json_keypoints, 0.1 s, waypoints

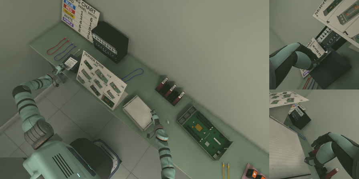R 580 -100 990, 34 41 -85, 54 65 53, 36, tips 13 15 104, 17 63 105, 4 64 105. L 400 675 943, 73 14 -67, -66 -12 -74, 0, tips 13 -37 103, 18 -48 105, 4 -49 105. Base. Camera 197 -113 2149, 35 19 -92, 67 -73 10
{"right": {"points": [539.2, -148.9, 1091.7, 564.5, -118.5, 975.0, 595.1, -82.0, 1004.6], "thumb": [12.7, 15.1, 104.4], "index": [17.5, 63.5, 105.3], "middle": [3.6, 63.9, 105.2]}, "left": {"points": [313.4, 658.0, 1023.5, 393.8, 673.4, 935.2, 407.0, 675.9, 950.0], "thumb": [13.0, -37.1, 103.4], "index": [17.5, -47.6, 104.9], "middle": [3.7, -48.8, 105.3]}, "base": [0.0, 0.0, 0.000]}

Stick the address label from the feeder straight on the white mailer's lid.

{"right": {"points": [539.6, -149.3, 1091.8, 566.9, -115.6, 977.4, 592.8, -84.6, 1002.5], "thumb": [12.7, 20.1, 104.4], "index": [17.5, 58.5, 105.3], "middle": [3.6, 58.9, 105.2]}, "left": {"points": [314.4, 657.8, 1034.6, 393.4, 673.3, 944.9, 407.4, 676.0, 960.2], "thumb": [14.1, -48.3, 98.5], "index": [16.8, -38.4, 101.4], "middle": [4.1, -41.0, 102.2]}, "base": [0.0, -0.1, 0.000]}
